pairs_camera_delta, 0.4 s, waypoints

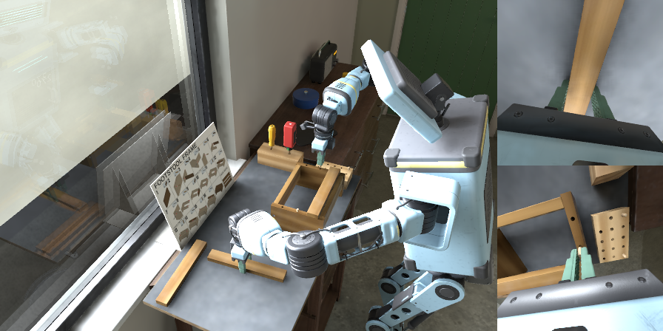R 284 -17 1739, 3 78 62, 45 -57 69, 6. L -10 341 1525, 4 78 62, -37 59 -72, 41. Base. Camera 2078, -4 -78 -62

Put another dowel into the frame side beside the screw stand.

R: position x=+1 y=+3 z=+3 rotation rx=+0.0 ry=+0.0 rz=+0.0 grip=-6 | L: position x=+0 y=+0 z=+0 grip=-10 | base forward=+0 left=+0 turn_left=+0.0
